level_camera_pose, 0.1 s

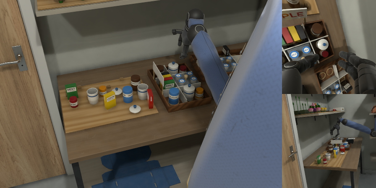R 208 829 1399, -12 90 41, 12 -40 91, 61, tips 0 -42 177, 15 41 178, -15 41 178. Base. Camera 1021, -1 63 78, 100 2 0
R552707600488590541512460591061t500500500i500500500m500500500 B500500500

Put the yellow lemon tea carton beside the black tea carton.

R540706592485590541521463590061
